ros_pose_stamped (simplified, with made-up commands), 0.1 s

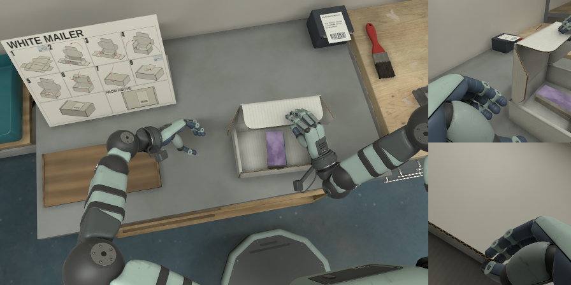R 497 -3 223, 86 39 -32, 36 -3 93, 4, tips 14 33 104, 19 49 106, 4 50 107, -12 52 105. L 495 245 194, -37 -60 -71, -85 52 0, 42, tips 12 -13 104, 18 -67 105, 3 -67 105, -10 -67 102. Base. Camera 226 249 1006, 30 -6 -95, -20 -98 -1
right_pose: {position: {x: 0.4969, y: -0.0033, z: 0.2229}, orientation: {x: 0.500, y: 0.640, z: 0.517, w: 0.270}}
right_gripper: {position: 0.0040}
right_thumb: {thumb_x: 0.0144, thumb_y: 0.0331, thumb_z: 0.1036}
right_index: {index_x: 0.0193, index_y: 0.0490, index_z: 0.1058}
right_middle: {middle_x: 0.0037, middle_y: 0.0503, middle_z: 0.1069}
right_ring: {ring_x: -0.0120, ring_y: 0.0519, ring_z: 0.1051}
left_pose: {position: {x: 0.4952, y: 0.2453, z: 0.1935}, orientation: {x: 0.451, y: -0.806, z: 0.185, w: 0.335}}
left_gripper: {position: 0.0415}
left_thumb: {thumb_x: 0.0125, thumb_y: -0.0126, thumb_z: 0.1043}
left_index: {index_x: 0.0176, index_y: -0.0667, index_z: 0.1055}
left_middle: {middle_x: 0.0033, middle_y: -0.0668, middle_z: 0.1053}
left_ring: {ring_x: -0.0103, ring_y: -0.0673, ring_z: 0.1023}
base: {forward: 0.0000, left: 0.0000, turn_left: 0.000}

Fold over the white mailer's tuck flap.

right_pose: {position: {x: 0.4987, y: -0.0037, z: 0.2188}, orientation: {x: 0.504, y: 0.643, z: 0.513, w: 0.263}}
right_gripper: {position: 0.0037}
right_thumb: {thumb_x: 0.0159, thumb_y: 0.0336, thumb_z: 0.1021}
right_index: {index_x: 0.0193, index_y: 0.0535, index_z: 0.1058}
right_middle: {middle_x: 0.0042, middle_y: 0.0523, middle_z: 0.1059}
right_ring: {ring_x: -0.0110, ring_y: 0.0514, ring_z: 0.1036}
left_pose: {position: {x: 0.4965, y: 0.2455, z: 0.1932}, orientation: {x: 0.451, y: -0.806, z: 0.185, w: 0.336}}
left_thumb: {thumb_x: 0.0125, thumb_y: -0.0124, thumb_z: 0.1043}
left_index: {index_x: 0.0176, index_y: -0.0670, index_z: 0.1052}
left_middle: {middle_x: 0.0033, middle_y: -0.0666, middle_z: 0.1053}
base: {forward: -0.0001, left: -0.0001, turn_left: 0.000}
